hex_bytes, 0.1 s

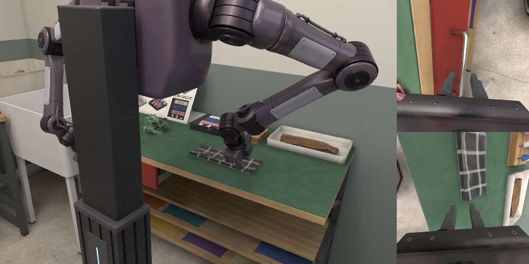R 169 513 990, 32 81 49, 44 -59 68, 27. L -399 645 1210, 33 79 53, -41 62 -67, 32. Base. Camera 1404, 1 38 92, 100 -2 0

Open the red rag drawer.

800800800800800800C14818805862800800800B48800800800
